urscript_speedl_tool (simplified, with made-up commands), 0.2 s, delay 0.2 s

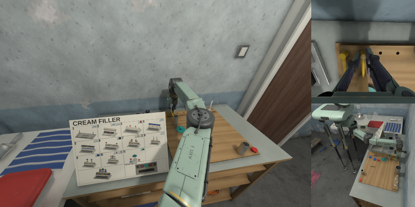R 126 521 682, -2 99 11, 99 0 17, 15. Base. Head -9 34. Camera 1362, 0 55 83, 100 0 0

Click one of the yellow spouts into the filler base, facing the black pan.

speedl(in_tool([0.016, -0.047, -0.153, 0.00, 0.00, 0.00]), a=5)
rq_move(255)
set_base([0.000, 0.000, 0.00])
set_head([0.00, 0.00])
